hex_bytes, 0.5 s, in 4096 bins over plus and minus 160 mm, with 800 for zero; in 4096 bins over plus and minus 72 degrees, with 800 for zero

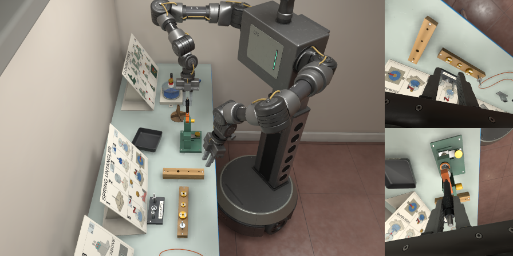R -17 1142 1317, -1 94 -34, 100 1 -1, 18. L 69 1191 991, -32 94 -11, 34 0 -94, 30. Base. Camera 1404, 0 71 71, 100 -1 0

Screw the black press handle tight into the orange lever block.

8227F6867800800800FFF800800800800800800BB4800800800
